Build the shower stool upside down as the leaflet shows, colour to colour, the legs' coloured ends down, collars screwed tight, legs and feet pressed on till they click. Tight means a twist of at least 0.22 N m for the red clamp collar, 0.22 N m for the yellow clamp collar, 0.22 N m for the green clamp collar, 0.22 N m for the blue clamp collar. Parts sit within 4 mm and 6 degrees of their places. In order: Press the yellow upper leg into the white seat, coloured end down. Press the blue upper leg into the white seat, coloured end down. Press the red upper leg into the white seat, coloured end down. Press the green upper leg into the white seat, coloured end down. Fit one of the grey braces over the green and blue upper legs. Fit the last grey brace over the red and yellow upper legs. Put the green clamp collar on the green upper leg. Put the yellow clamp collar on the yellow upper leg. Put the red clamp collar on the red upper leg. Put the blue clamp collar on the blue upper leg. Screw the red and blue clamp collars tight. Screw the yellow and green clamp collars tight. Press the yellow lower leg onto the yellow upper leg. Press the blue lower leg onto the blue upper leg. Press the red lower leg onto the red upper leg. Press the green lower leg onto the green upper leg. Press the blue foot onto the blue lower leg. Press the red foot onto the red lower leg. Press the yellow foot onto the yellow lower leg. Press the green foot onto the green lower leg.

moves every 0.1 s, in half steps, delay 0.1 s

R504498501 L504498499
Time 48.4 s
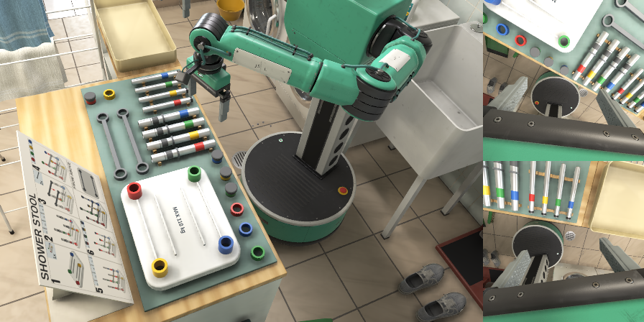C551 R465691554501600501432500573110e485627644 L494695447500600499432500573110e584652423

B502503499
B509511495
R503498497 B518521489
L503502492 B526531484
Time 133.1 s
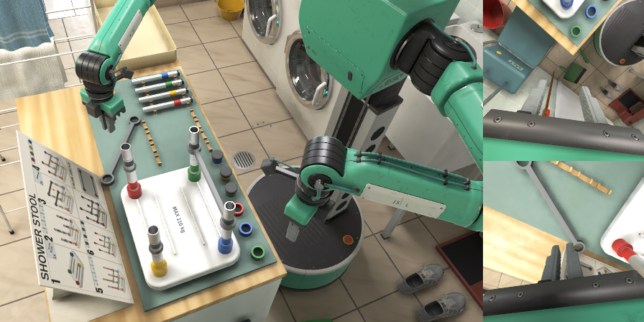C551 R426729455500600500587500450021e459653540 L546692359500600500560500580052e638640340

R501548496500474500500
R501558496500474500500
R503560497500474500500
R503550499500474500500
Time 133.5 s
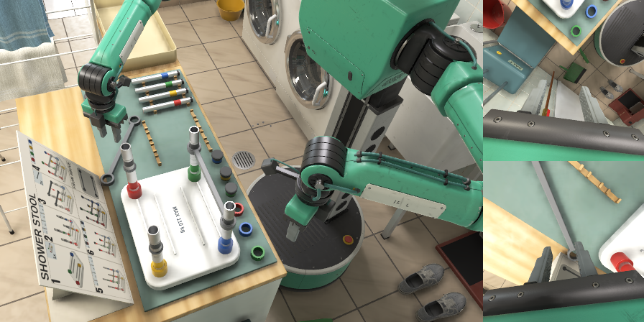C551 R426739454500600501594500466036e460658537 L546692359500600500560500580052e638640340

R503538499500474500500
R500522500498480499500
R502508501
hold
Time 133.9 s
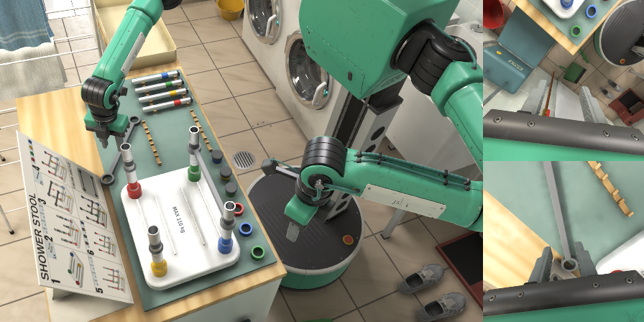C551 R426748453501600501599499483036e461663535 L546692359500600500560500580052e638640340

hold
R499506502
R499542502501500503500
R499578502
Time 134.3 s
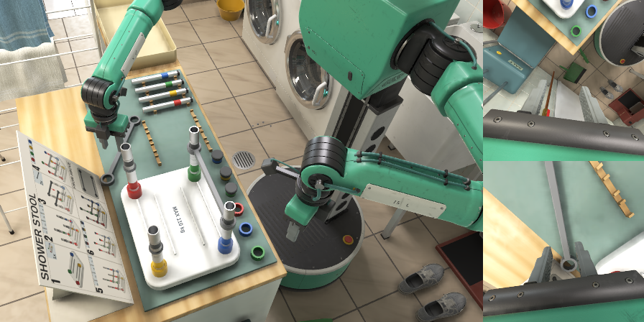C551 R426748453501600500599499484036e461663535 L546692359500600500560500580052e638640340

R503582503
R501556503
R501526503
hold
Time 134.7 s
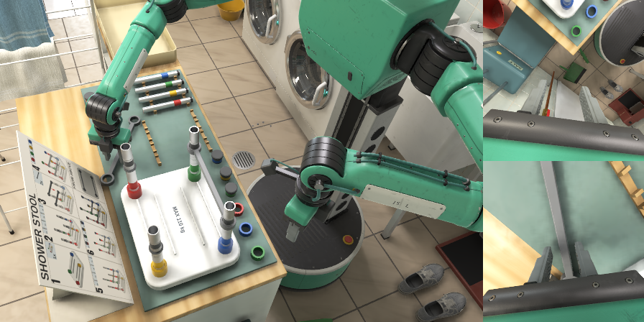C551 R426763453500600501599500484036e463671531 L546693359500600500560500580052e638640340

R501498503
hold
R501498503500500500464
hold
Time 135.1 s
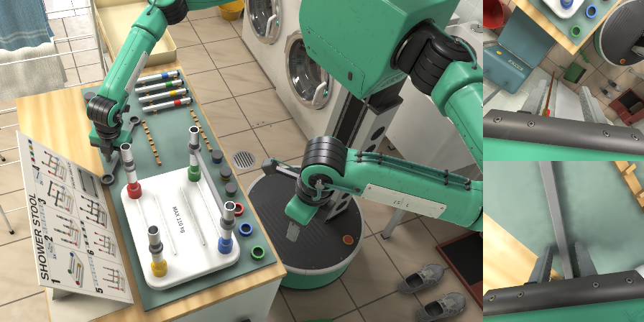C551 R426764453500600501599500484036e463672530 L546692359500600500560500580052e638640340

hold
hold
R501496503
R506484502 L501502504500498500500
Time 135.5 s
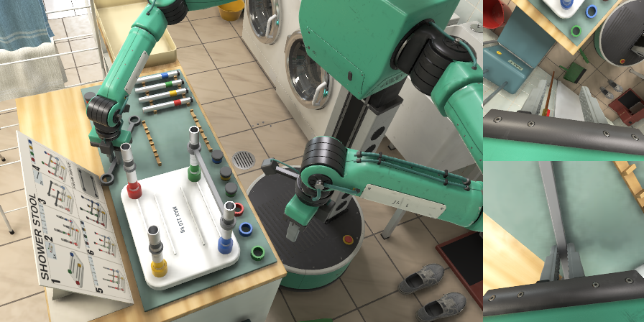C551 R426764453500600501599500484013e463672530 L546692359500600500560500580052e638640340

R509470503500502500500 L498508506
R516454508500516500500 L497512508500496500500
R524440510500530500500 L497512508
R536426512500538500500 L499514510500496500500
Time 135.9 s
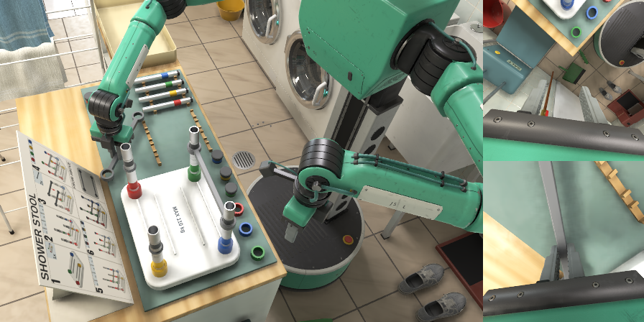C551 R428758454500600501597500477013e462669533 L545695359500600500558500581052e637640340

R545414511500540500500 L498518512498496499500
R553412511501540498500e491452535 L496520511498496499500
R558414511501540498500e492456529 L494522511499496502500
R562416510501540498500e495458528 L494524513499496502500
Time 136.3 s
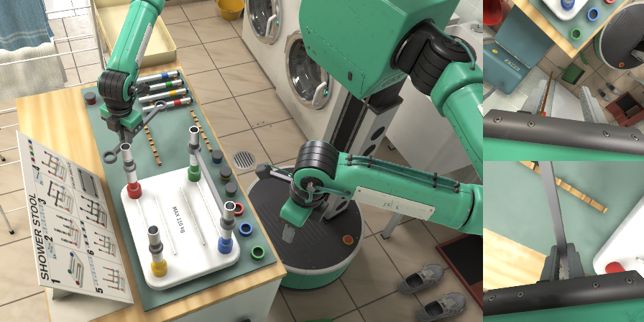C551 R437741456500600501587501450013e460660542 L545699361501600500556500583052e636642340

R565416507501540498500 L496528513500496500500
R565416503501540498500 L495532515500496500500
R563416500500538500500 L492534516
R563416496500538500500 L491536516500496500500
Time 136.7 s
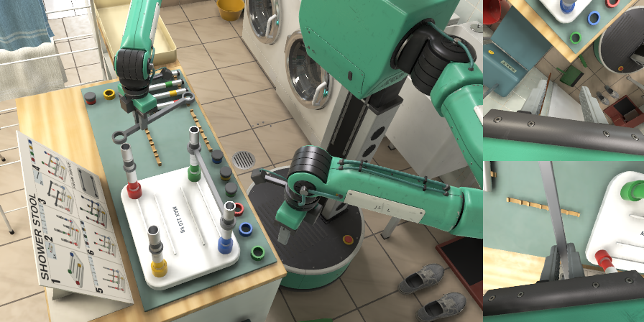C551 R450724457500600501569501428013e459651548 L543705364500600500553500585052e634644340

R561416493501540498500 L492536518500496500500
R559416486501540498500 L492536518500496500500
R558416484501540498500e499458478 L492536516499496502500e484510499
R556414478500538500500 L491536516499496502500
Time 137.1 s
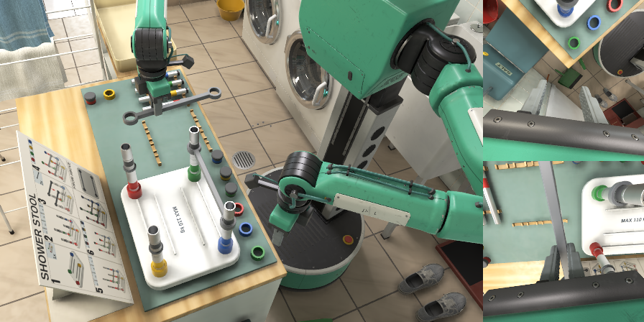C551 R462707455500600501546501411013e458644548 L541713367501600500551500586052e630647340

R552414475500540500500 L492536516
R548414470501540498500 L492538518500496500500
R542414463501540498500 L492536516
R534418454500538500500 L491536516500496500500
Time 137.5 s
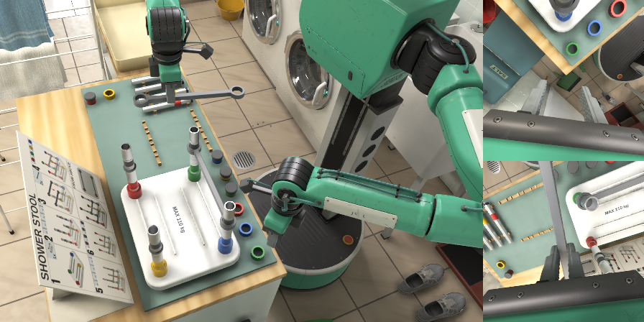C551 R473689449500600501519501402013e459635542 L539721370500600500549500587052e627649340

R528420448500538500500 L492536516500496500500
R518426441500540500500 L492538516500496500500
R508434433498540499500 L492538516500496500500
R492450428498540499500e520468427 L491536514499496502500
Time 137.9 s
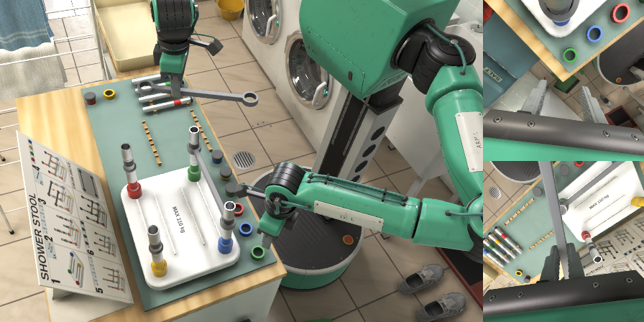C551 R477673438500600502490502400013e461626530 L537729373500600500547500588052e623653340

R479466423500538500500 L493536515499496502500e475514504
R466488425500538500500 L493538515500496500500
R456506429499540502500 L493536515500496500500
R448530436497540501500 L494534513
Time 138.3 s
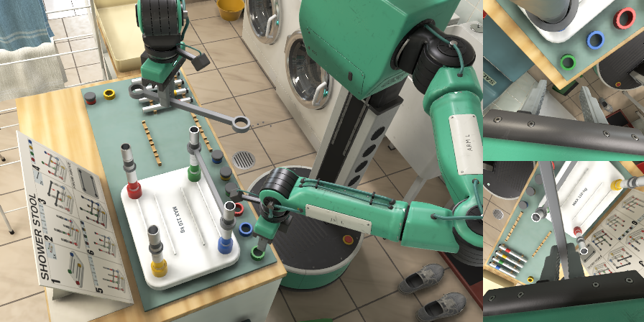C551 R472668421501600502463502407013e465621515 L535738376500600500544500590052e619656341

R448546442497538501500 L496530513500496500500
R448564453498538499500 L496526511
R449574464499540502500 L497524509497496501500
R456584473499540502500 L497522508497496501500
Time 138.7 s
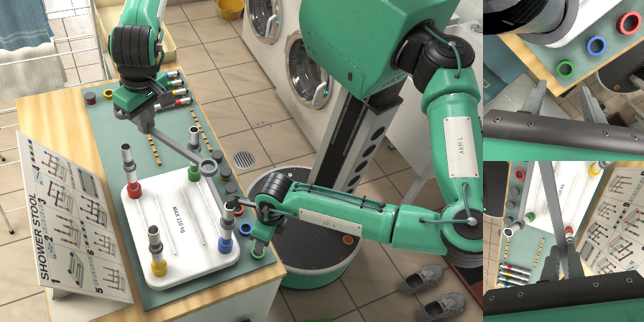C551 R462678409501600501438502421013e469626503 L534744378500600500542500591052e616660342

R462588481499538502500 L497520508500496500500
R472582489500538500500 L499516508500496500500
R479570493498540499500 L500514506500496500500
R489552496497540501500 L498512506
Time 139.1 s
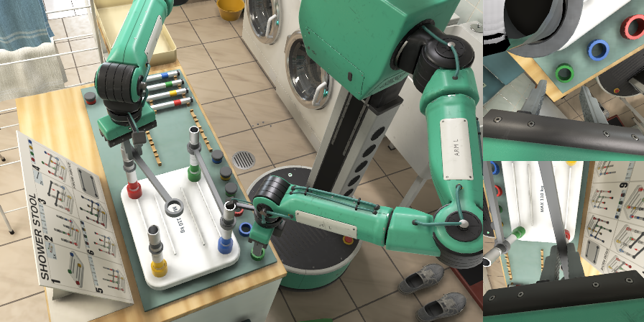C551 R454695404501600501419501442013e471635497 L534749379500600500539500592052e615662342

R494536500499536502500 L499510504500496500500
R499518504500522500500
L501500503
hold
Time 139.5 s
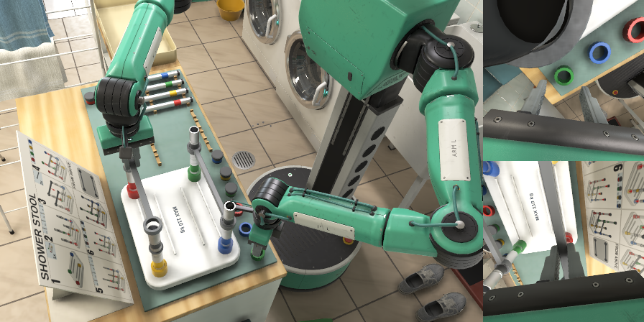C551 R453702404500600501408501460013e471640495 L533751379500600500537500593052e614664343

hold
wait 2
R501498504 L503496505
hold
hold
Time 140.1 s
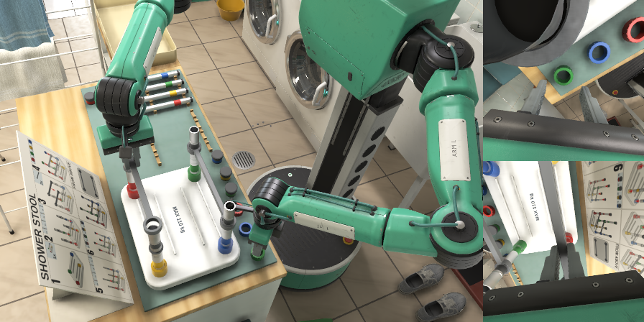C551 R453702404501600501408501460013e471640495 L534750379500600500537500593052e614664343

R501496504
R501496504500502500500
L499504502
L499540502
L499574502e480532510
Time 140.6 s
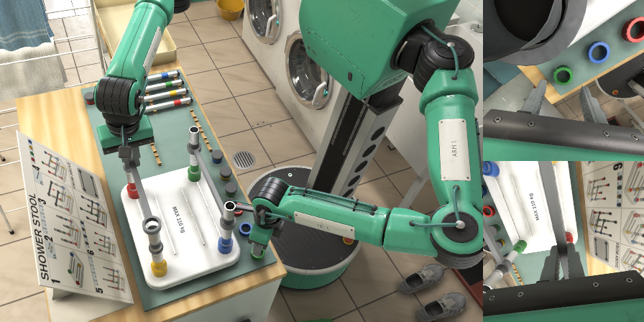C551 R453702404501600501408501461013e471640495 L534751379500600500537500593052e614664343

L501576504e480530510
L499552502
L501524503
L501506503
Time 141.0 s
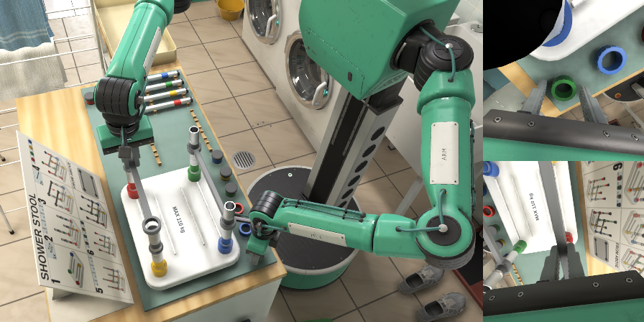C551 R453702404501600501408501461013e471640495 L533765379500600500537500593052e611669345

L501498503499500502500
hold
hold
R502506501497498501500
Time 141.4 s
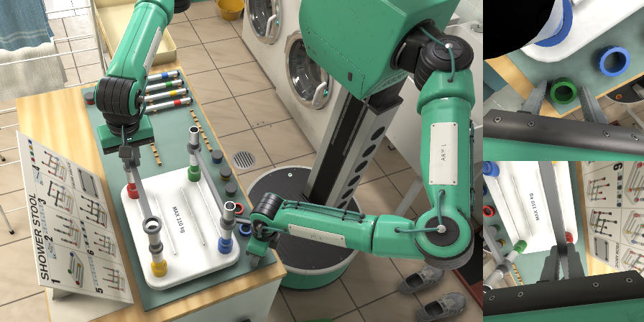C551 R453702404501600501408501461013e471640495 L534766379499600500537500593052e611670345

R503510499
R502510501
R501506503
R501508503
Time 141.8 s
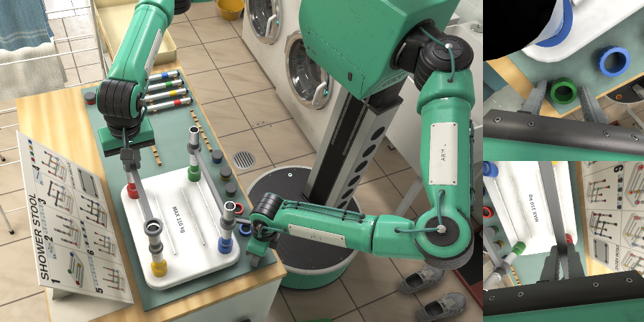C551 R453704403500600500408500460013e471641495 L533766379499600500537500593052e611670345

R501510503
hold
hold
hold
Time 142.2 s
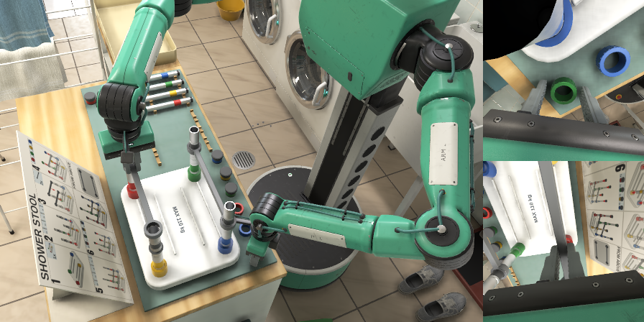C551 R453706403500600500408500460013e471642495 L533766379499600500537500593052e611670345

R501526504
R501556503
R501576503
R501572503
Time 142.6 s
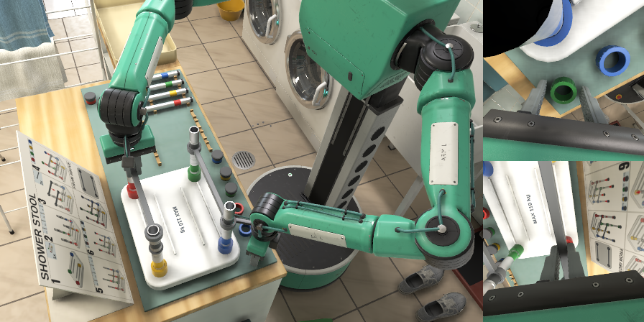C551 R453712403500600500408500460013e471645494 L534766379499600500537500593052e611670345

R501554504
R501532504
R501514504
R501508503
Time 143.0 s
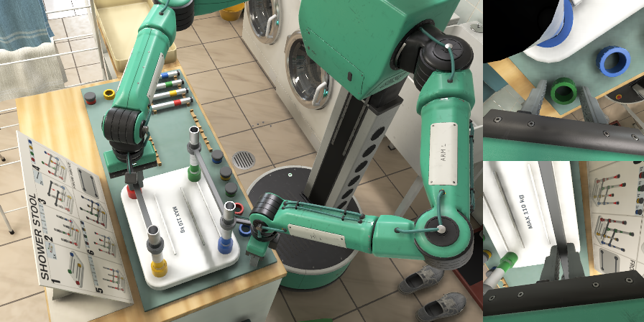C551 R453723403500600500408500460013e472651493 L533766379499600500537500593052e611670345

R501502503
hold
hold
R501500504500500500539 L499498502500500500460
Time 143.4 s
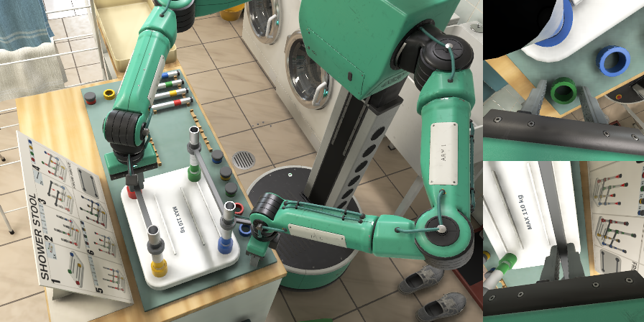C551 R453725403500600500408500460013e472652493 L534766379499600500537500593052e611670345

L499498502500500500460
L501496503500500500460
hold
R501496503
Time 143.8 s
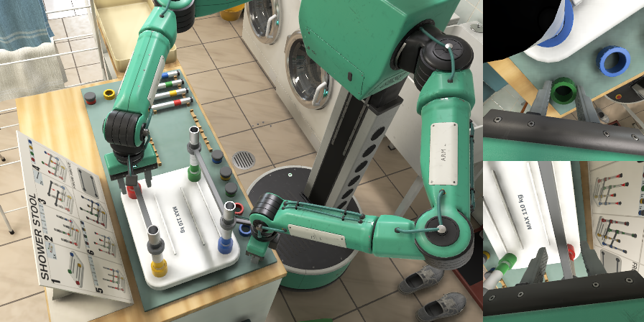C551 R453725403500600500408500460052e473652493 L534766379499600500537500593037e611670345

hold
R501488504 L502494507498502499500
R501476504 L506486515498506499500
R499458510 L509476524500508500500
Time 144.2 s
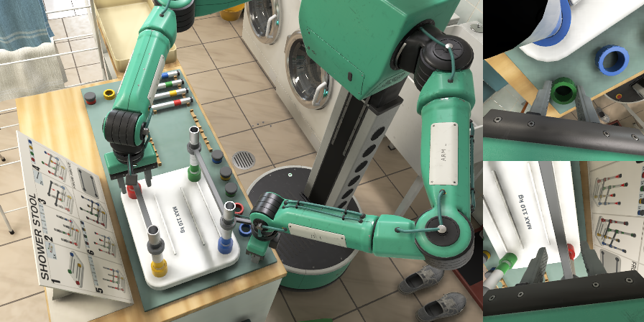C551 R453724403500600500408500460052e472652493 L534765380500600500538501592037e611670345

R498442518 L511466531500508500500
R492428531 L513458538500506500500
R487422546 L513452549500506500500
R479428563 L511446556500508500500
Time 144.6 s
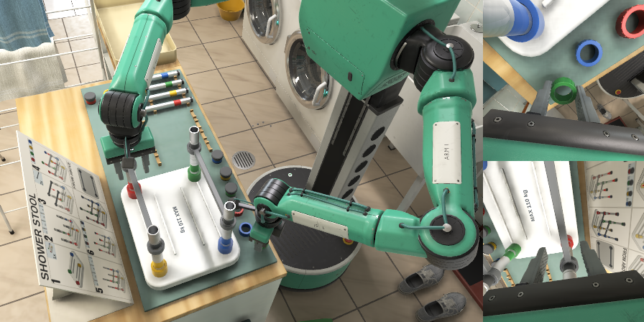C551 R452712407500600500408500460052e470646497 L536758386499600500543501590037e612668344

R474444578 L507440561500508500500
R470464591496504499500 L504438565500508500500
R467482599491514497500 L499438565501508498500e465482503
R466498602487522496500 L494438568501508498500e454478506
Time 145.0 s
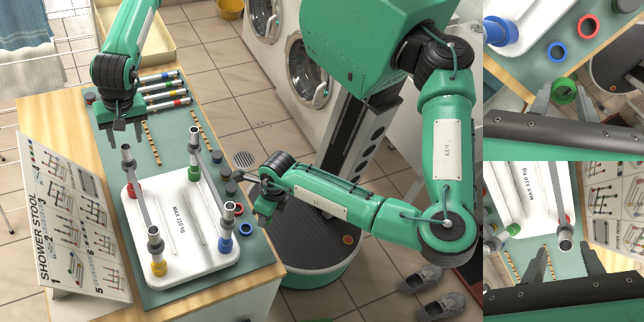C551 R446702423500600498408499462052e463639513 L537746398499600500548501588037e609665344

R465510604485524493500e480510618 L489436566500508500500
R466518602485524495500e487510614 L485436565500508500500
R466524601485524495500 L480438561500506500500
R465528600484524497500 L476440559500506500500
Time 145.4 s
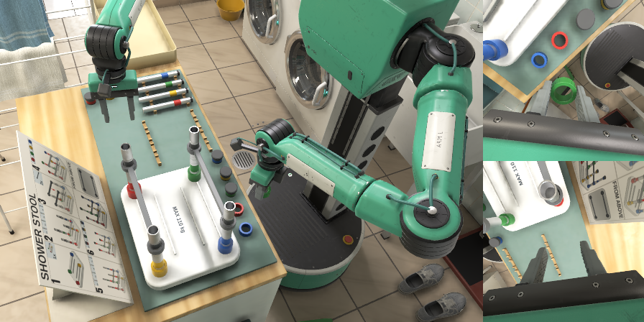C551 R439704444502599487402499478052e459639539 L534733412499600500553500585037e600660345

R465528598484524497500 L470438558500508500500
R465532598484524499500 L466438556500508500500
R466536596485524499500 L463438555500508500500
R466538596485524499500 L460440552500508500500
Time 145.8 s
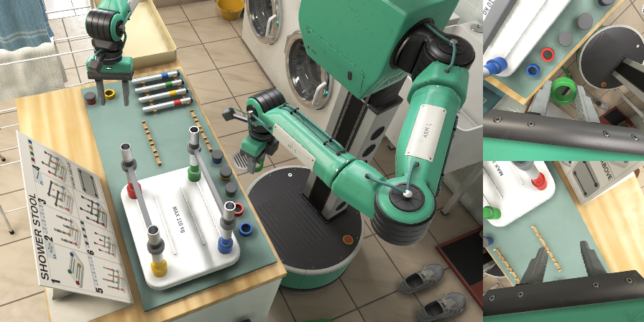C551 R431711464501597475400500496052e460644563 L527720423499600500557501582037e587656350

R466538594485524501500 L456442549500508500500
R466540594484524503500 L453442546500508500500
R467542592484524503500 L450444542500506500500
R465544592484524503500e535512571 L444450536500506500500e446470537
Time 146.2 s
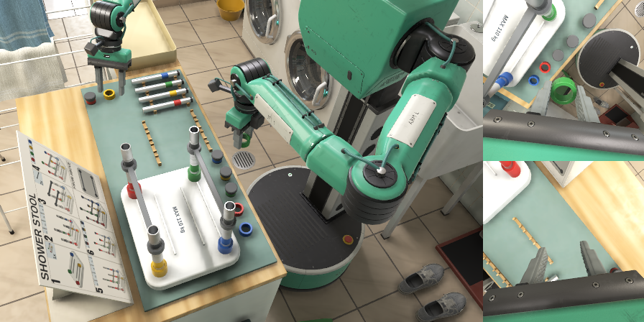C551 R423720484495593465401500513052e466649583 L517708433500600500561500579037e573651357

R465544592484524503500 L435456529500508500500e446472541
R466546590484524503500 L432466522501508503500e451478539
R466548590484524505500 L434478516501508503500
R468552589488518504500 L436490508499508502500
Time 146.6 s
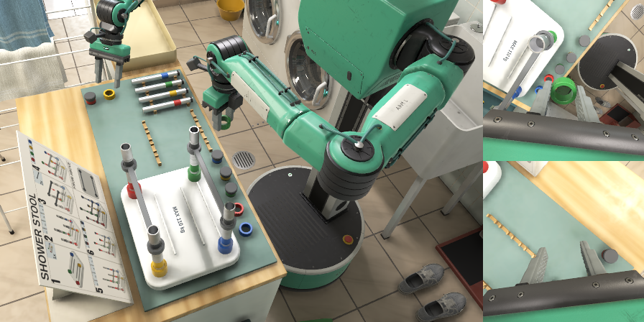C551 R415730502486588455405501531052e474652598 L503701439499600500565500576037e562645365

R472558585495510503500 L441502501500508500500
R475558574 L448510497500506500500
R480552561 L456514494500506500500
R487542546 L468516494499508502500
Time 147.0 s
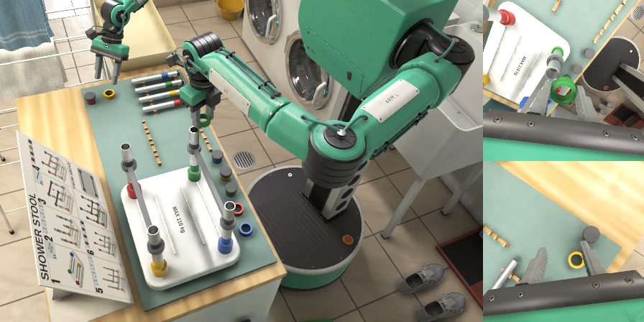C551 R409742519482586453407501537052e480655604 L491701440500600500569500572037e556645371

R493532534 L480518491501508503500
R496520520 L490514492501506503500
R500506506 L497506495
hold
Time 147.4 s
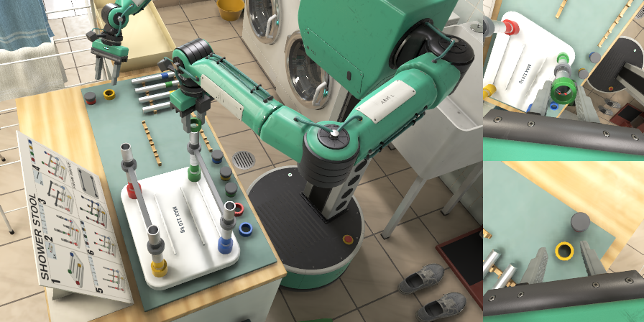C551 R406749525482586453407501537052e480658605 L486705438499600500573501569037e554647373

hold
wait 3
R504496495 L505498497
hold
L505498497
